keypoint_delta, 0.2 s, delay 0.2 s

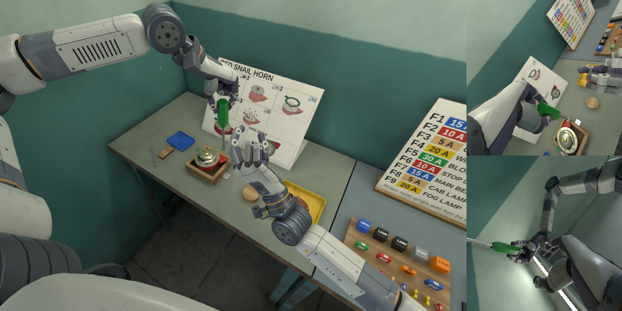R 39 342 370, 1 -46 89, -84 -49 -24, 46, tips 15 16 124, 23 77 126, 6 77 125, -10 40 66, -22 40 60. L -26 337 474, 1 100 0, -91 1 -42, 11, tips 15 -28 124, 15 -63 125, 6 -45 63, -10 -43 56, -22 -42 51. Base. Head 24 48. Camera 645, 0 74 67, 100 0 0

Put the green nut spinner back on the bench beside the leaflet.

R480543486485444474474503490t500500499i500500500m500500500r500500500l500500500 L524500452508500509491500482t501483495i503518494m500500500r500501501l500500500 B500500500 E499500
